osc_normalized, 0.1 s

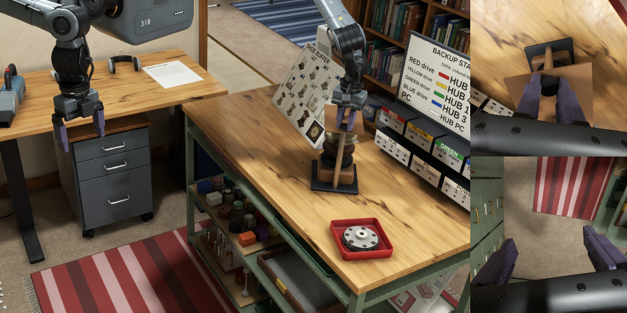R 300 -463 395, 0 0 -100, 0 100 0, 94. L 603 285 258, 0 0 -100, -98 -21 0, 25. Base. Camera 1340 -1090 1099, -55 64 -54, 74 67 3

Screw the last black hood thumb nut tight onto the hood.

[0.000, 0.000, 0.000, 0.000, 0.000, 0.000, -1.00, -0.002, 0.006, 0.000, 0.000, -0.002, -0.208, 0.24, 0.000, 0.000, 0.000]
